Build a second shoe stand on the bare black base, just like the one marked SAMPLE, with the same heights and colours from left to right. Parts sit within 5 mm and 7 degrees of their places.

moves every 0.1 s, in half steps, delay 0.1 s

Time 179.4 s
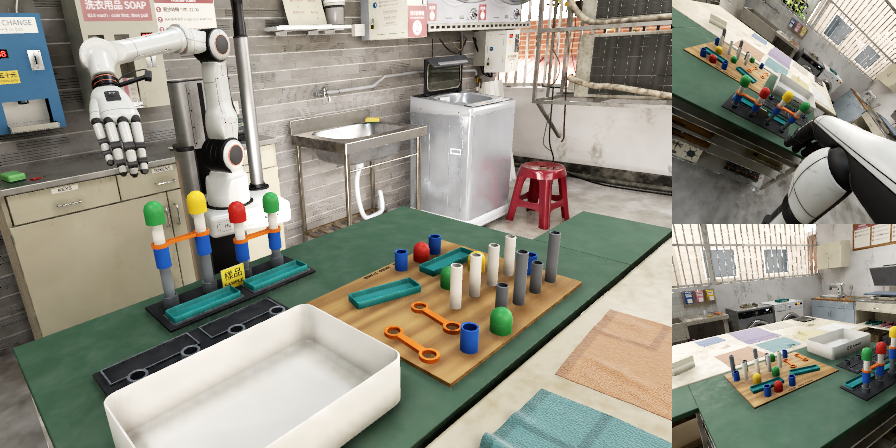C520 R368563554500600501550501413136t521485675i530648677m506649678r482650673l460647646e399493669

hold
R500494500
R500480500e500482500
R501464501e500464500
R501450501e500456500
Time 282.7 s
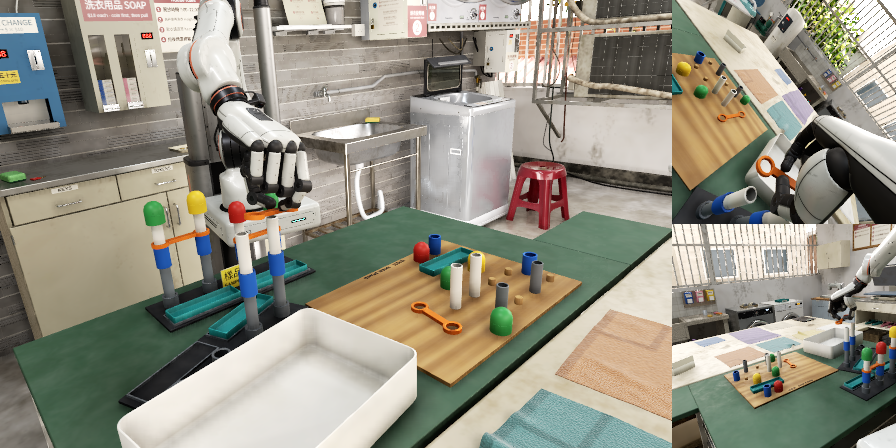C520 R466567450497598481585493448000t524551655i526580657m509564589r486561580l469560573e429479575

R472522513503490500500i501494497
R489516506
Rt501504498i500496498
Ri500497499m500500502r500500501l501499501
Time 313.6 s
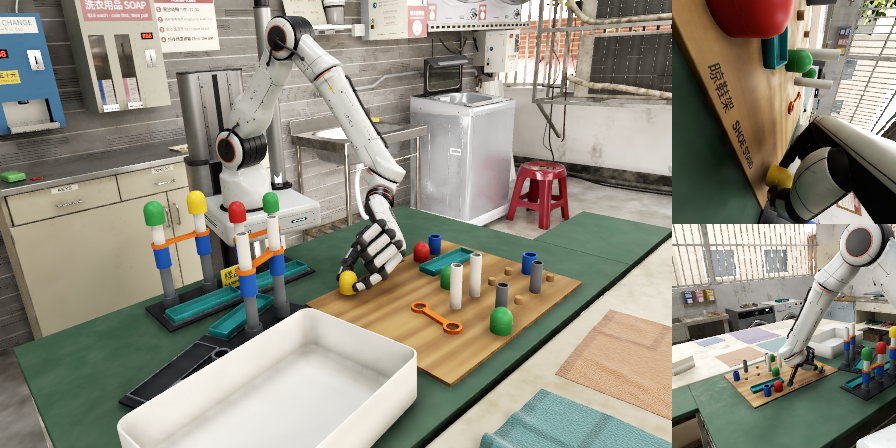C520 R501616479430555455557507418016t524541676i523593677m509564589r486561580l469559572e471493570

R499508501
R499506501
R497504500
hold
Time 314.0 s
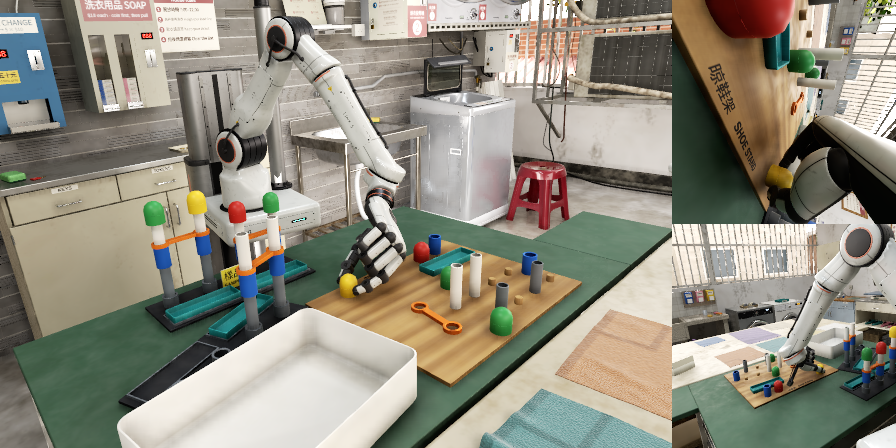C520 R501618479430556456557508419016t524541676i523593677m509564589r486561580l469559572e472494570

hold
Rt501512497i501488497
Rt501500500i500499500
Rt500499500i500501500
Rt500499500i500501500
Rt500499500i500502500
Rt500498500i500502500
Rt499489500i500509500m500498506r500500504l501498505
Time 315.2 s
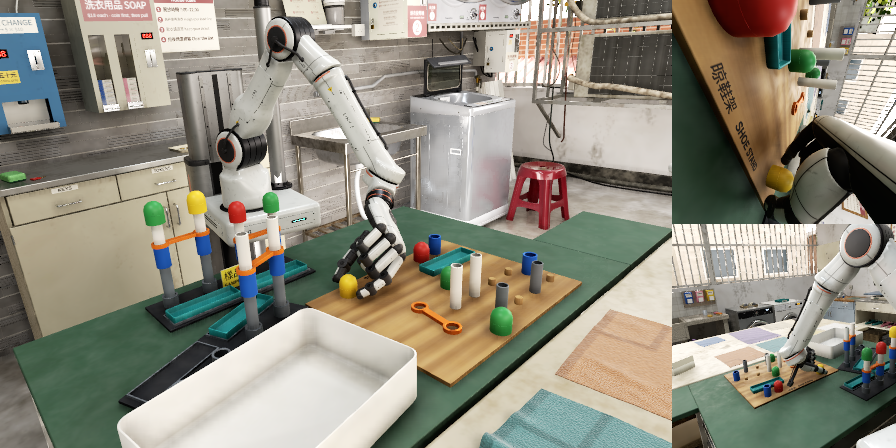C520 R501618479430556456557508419038t522525676i522608678m509561600r486557586l469556579e472494570

Rm500501503r500501505l500500503
Ri500501500r500500503
Rm500500501r500500503
Rl501499501
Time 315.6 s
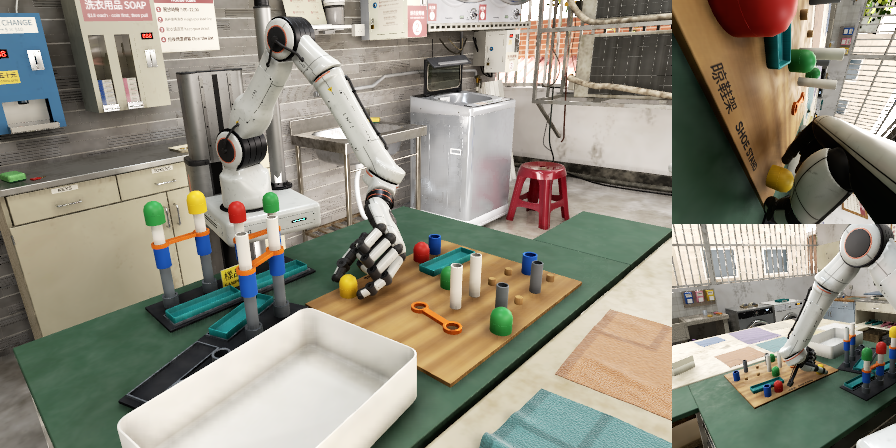C520 R501618479430556456558508419039t522525676i521609678m509562605r486557594l470556584e472494570

hold
hold
R512478511t499498500i500502500
R523458519
R526452519504500493500
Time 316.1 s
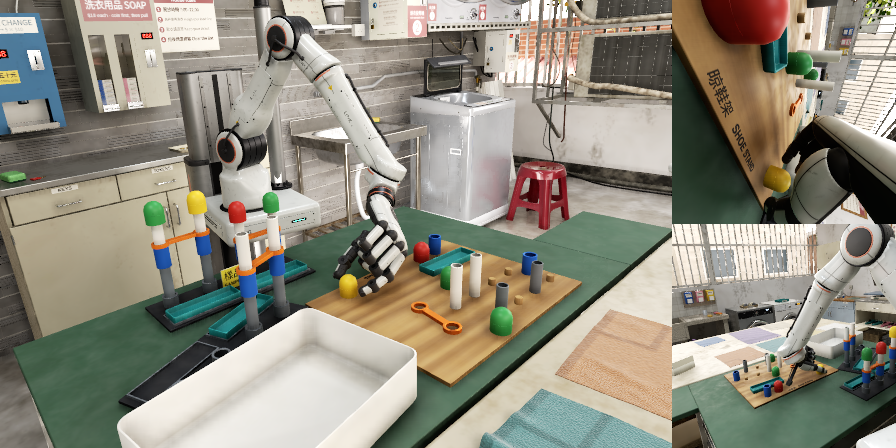C520 R504614480430556455558508419041t521523676i521610678m509562605r486557594l470555584e471492572

R516462512508502486500
R509466508513502477500
R503468506519502471500
R499468501520502467500
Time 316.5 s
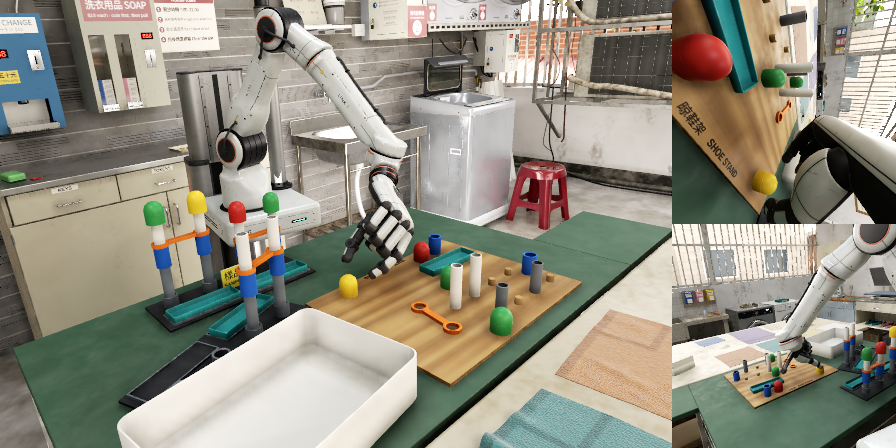C520 R507607483439570462558506419042t521523676i521611678m509562605r486557594l470555584e462486577

R499470501520502467500
R499470501520502467500
R499472501520502467500
R499472501520502467500
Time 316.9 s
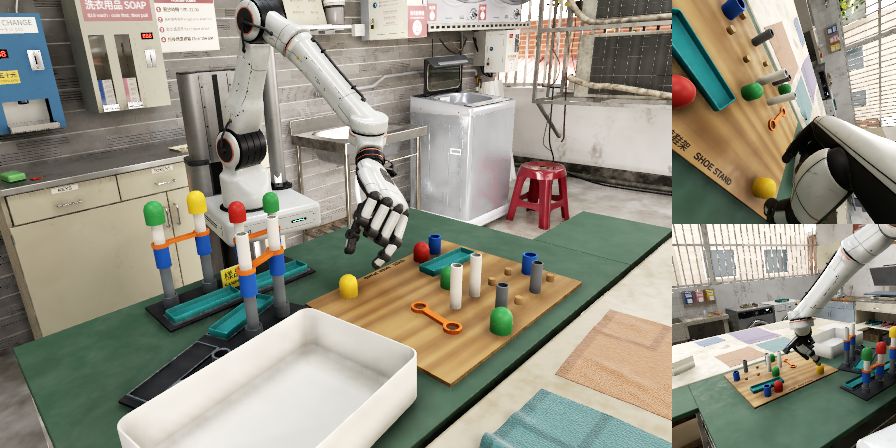C520 R509603484458587474558503419042t521523676i521611678m509562605r486557594l470555584e451481581

R499474501520502467500
R499476501517500470500
R499478501516500474500
R499482501513502477500
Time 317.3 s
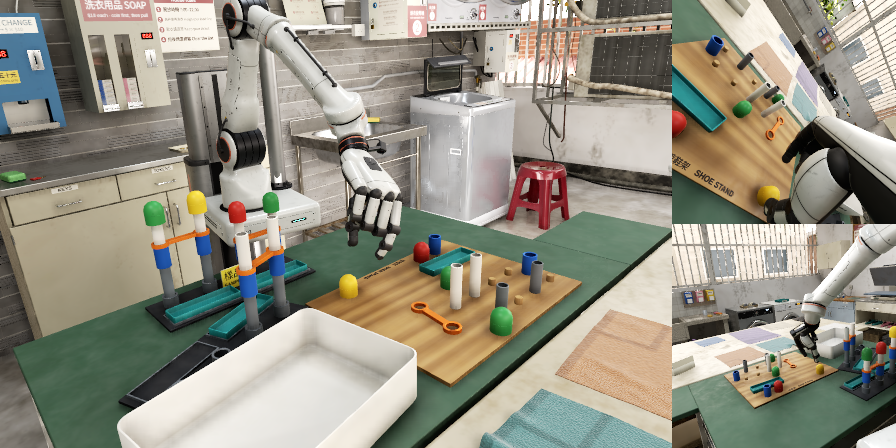C520 R510598485478597486558501419042t521523676i521611678m509562605r486557594l470555584e443478584

R499486499509502484500
R497494500505500491500
hold
hold
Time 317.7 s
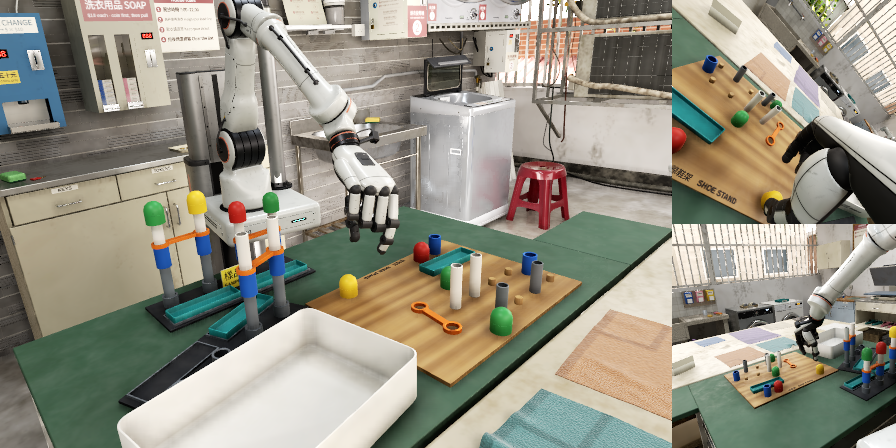C520 R511597485486599490558500419042t521523676i521611678m509562605r486557594l470555584e441478584

hold
Rt500498501i500502501m499500502
Rt500490502i502511502m499501516
Rt500479502i506522502m498516546
Rt501475500i510530499m499558564
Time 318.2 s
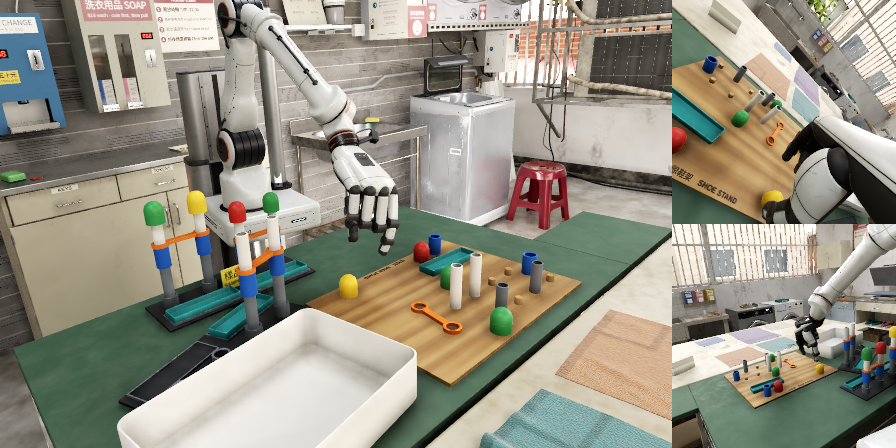C520 R511597485486599490558500418062t521511678i524624680m508564629r486557594l470555584e441478584

Rt501477498i508520499m501575551
Rt500483497i506511498m502557520
Ri503505499m501530502
Rm501515499
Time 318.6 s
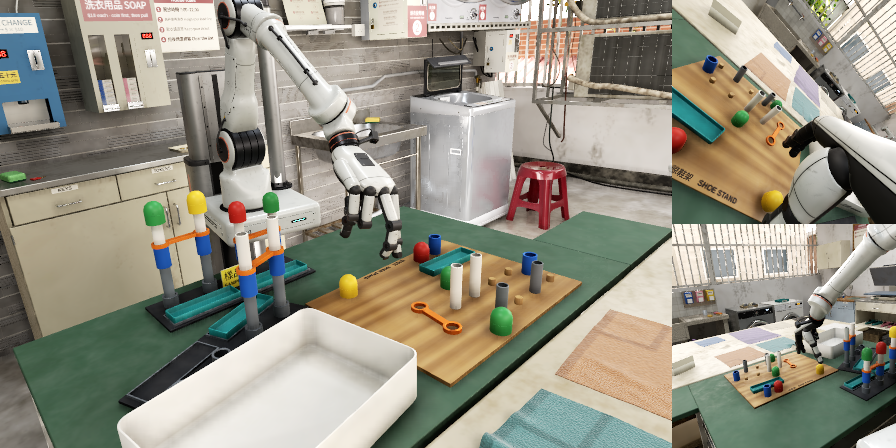C520 R511597485486599490558500418136t521485676i533645678m509641678r486557594l470555584e441478584

hold
R493500499501498499500t500504501i500494501m500490500
R484500494504492496500t500510501i500488501m500488500
R478500488504488493500t500514501i500487500m500489500
